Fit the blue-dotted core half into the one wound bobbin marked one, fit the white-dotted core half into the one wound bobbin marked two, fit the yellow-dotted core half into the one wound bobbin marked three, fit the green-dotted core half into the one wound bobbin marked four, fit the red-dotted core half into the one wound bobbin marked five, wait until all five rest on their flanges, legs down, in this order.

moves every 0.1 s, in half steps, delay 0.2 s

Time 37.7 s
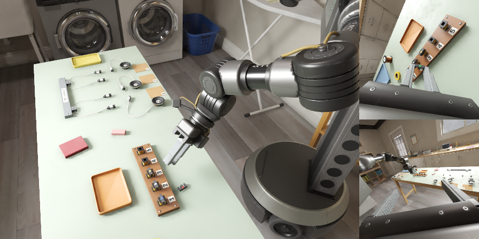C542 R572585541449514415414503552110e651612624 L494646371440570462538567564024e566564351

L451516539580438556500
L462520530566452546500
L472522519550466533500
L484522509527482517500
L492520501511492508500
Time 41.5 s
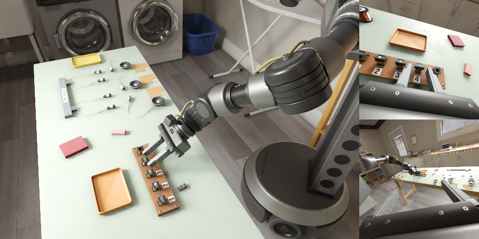C542 R572585541449514415414503552110e651612624 L478656382425558469461499592037e559572358

L544456475583468497500
L551466465596458492500
L550478460602452486500
L547492457603448479496
L544498458600446472500
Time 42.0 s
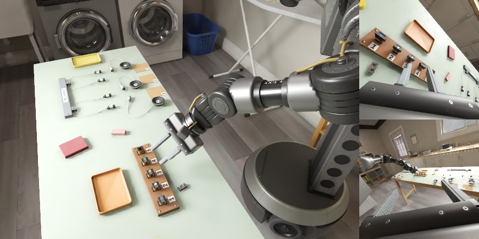C542 R572585541449514415414503551110e651612624 L488647377431571490442453566037e574567346

L543504457596444465500
L543510457590442458500
L543516457586440450500e515502496
L542520461578440445500e499508502
L535522468568446445500
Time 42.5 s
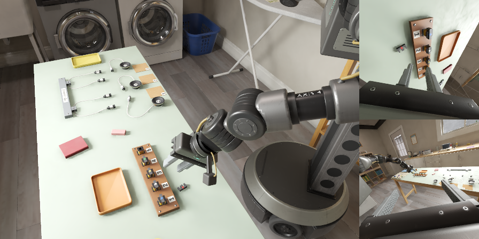C542 R572585541449514415414503552110e651612624 L498648367448582524415450487033e589564338

L523522477552456453500
L515522486533472467500
L508520496517486483500
L503516500
L500510503
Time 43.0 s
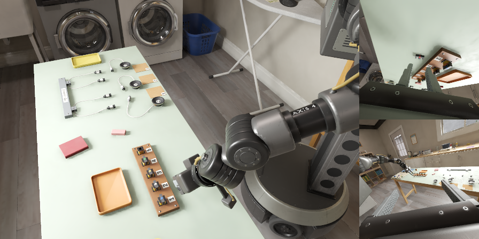C542 R572585541449514415414503552110e651612624 L505653360466582546418498442033e586566339

L500506500
hold
L500502500
hold
hold
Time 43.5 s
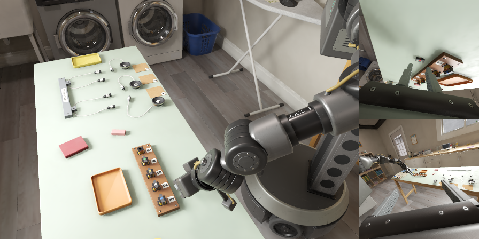C542 R572585541449514415414503552110e651612624 L505655360466582547419500442033e585566340

L499506502
L498516503
L498524506
L498526506
L498524506
L497518505500498500467
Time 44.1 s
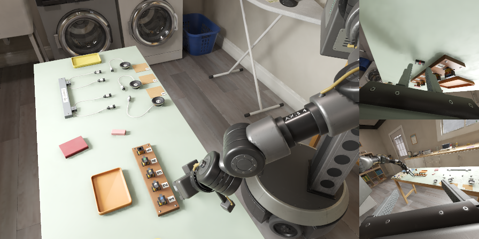C542 R572585541449514415414503552110e651612624 L504658361466582547419500442033e583567341

L498512503
hold
hold
hold
hold
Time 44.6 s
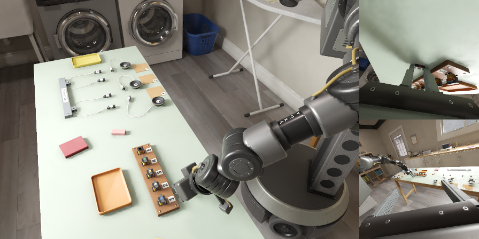C542 R572585541449514415414503552110e651612624 L504662362466582546419500441024e581568342

hold
L500492500
L499480502496504502500
L491462509485512514500
L483450520473524528500
L471446534453540543500
L461446546436552553500
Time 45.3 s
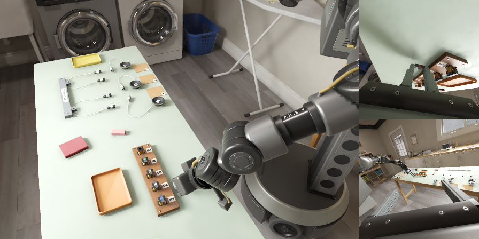C542 R572585541449514415414503552110e651612624 L503657363464583543417492445024e583567341

L452458554423560554500
L450470558417560549500
L449482559411560543500
L449488559408556538500
L447494558405554531500e421506547
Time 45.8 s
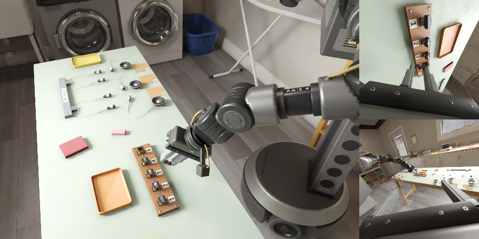C542 R572585541449514415414503552110e651612624 L493647374444581516418442505024e585565340

L447502558401552523500e406506561
L445508557398550516500e396506576
L450516550398544509500
L457520541413534505500
L469524527433522502500
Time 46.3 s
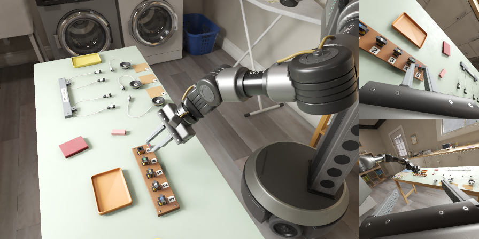C542 R572585541449514415414503552110e651612624 L480647388428568484449465579024e566567351

L482524512461512500500
L492522504
L497518498
L498512499500500500500
hold
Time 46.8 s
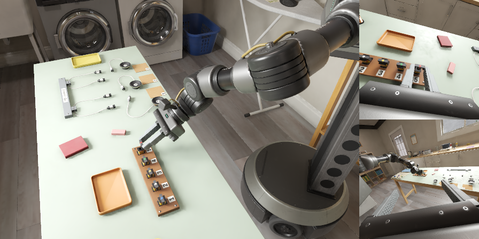C542 R572585541449514415414503552110e651612624 L474652393424558469462500592024e552571366

hold
hold
L500500500
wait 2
L500504500
L500506500
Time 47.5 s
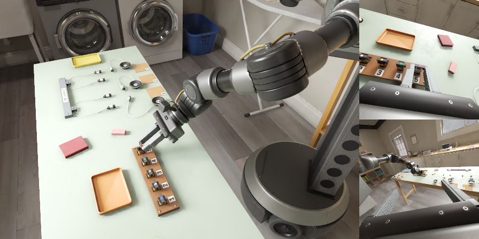C542 R572585541449514415414503552110e651612624 L474654393424558469462500592024e551571367

L498508499
L497506498
L497506498
L497506498
L497508498
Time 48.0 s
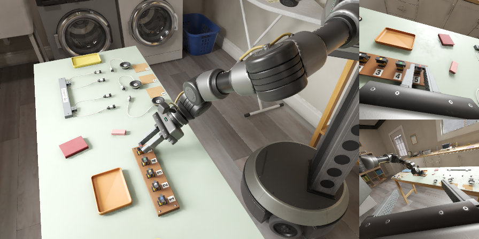C542 R572585541449514415414503552110e651612624 L473655393424558469462500592024e551572367

L497510498
L498508499
L500508500
L500508500
L500506500
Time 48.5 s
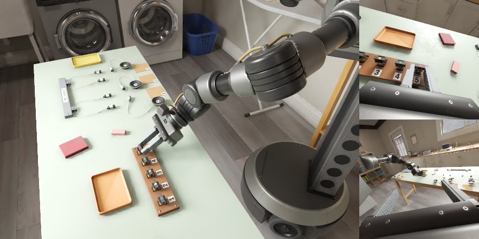C542 R572585541449514415414503552110e651612624 L473657392424558469462500592024e551573368

hold
hold
L500502500500500500514
L500502500500500500513
hold
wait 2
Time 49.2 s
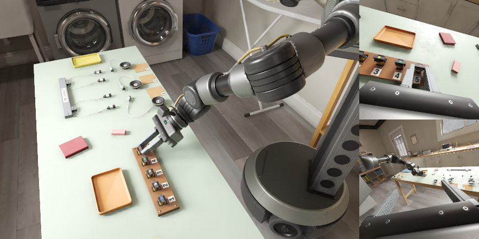C542 R572585541449514415414503552110e651612624 L473658392424557469462500592029e550573368

hold
L503492502
L509478504
L524458504502500494500e509474484
L544438504505500486500
L555432505508500481500
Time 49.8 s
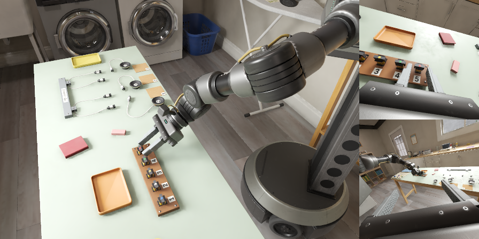C542 R572585541449514415414503552110e651612624 L474656393424557469462500592037e551573367

L558444501509500477500
L553462498510500475540
L547474496510498475540
L537482496507498480540
L521490498504498488540
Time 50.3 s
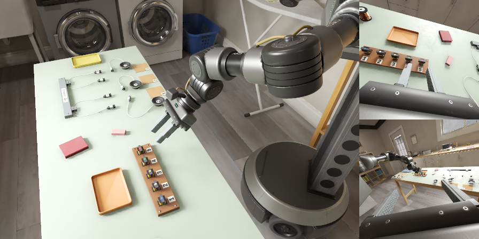C542 R572585541449514415414503551110e651612624 L485644394433570473462499593039e556565361

L508496499502500494540
L501500498500500497527
hold
hold
hold
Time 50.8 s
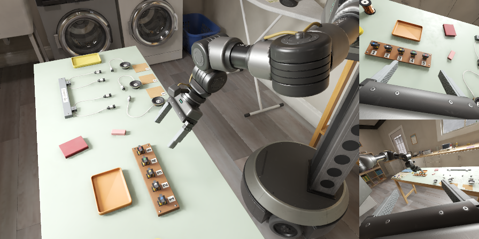C542 R572585541449514415414503552110e651612624 L490641393440577476462500592110e557563359

hold
hold
hold
hold
hold
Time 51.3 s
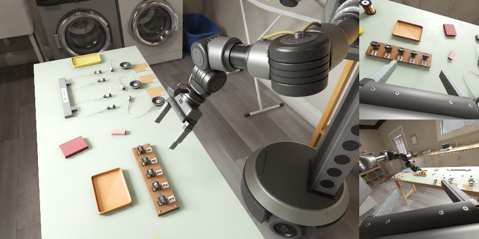C542 R572585541449514415414503552110e651612624 L490641393441577475462500592110e557563359

hold
hold
hold
hold
hold
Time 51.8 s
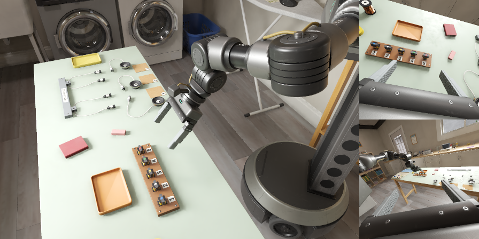C542 R572585541449514415414503552110e651612624 L490641393441577475462500592110e557563359

hold
hold
hold
hold
hold
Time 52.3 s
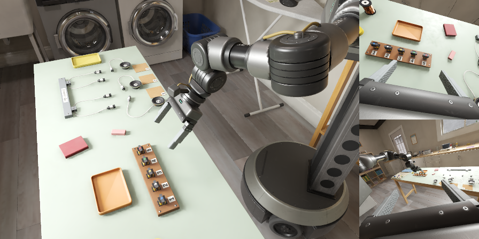C542 R572585541449514415414503552110e651612624 L490641393441577475462500592110e557563359

done
